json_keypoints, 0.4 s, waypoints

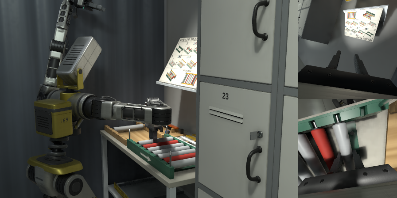R 331 -302 48, 0 0 -100, 43 91 0, 31. L 312 43 757, 40 -87 -28, 88 45 -13, 41. Camera -980 -1346 551, 76 62 -16, 63 -78 -1
{"right": {"points": [331.0, -302.3, 168.0, 319.7, -325.3, 48.0, 341.5, -278.9, 48.0]}, "left": {"points": [263.6, 147.4, 791.3, 338.9, 56.7, 753.3, 285.3, 29.3, 761.2]}}

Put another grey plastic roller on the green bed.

{"right": {"points": [330.8, -302.4, 163.6, 326.3, -311.5, 43.6, 334.9, -293.1, 43.6]}, "left": {"points": [263.6, 147.4, 791.3, 338.8, 56.8, 753.4, 285.3, 29.4, 761.2]}}
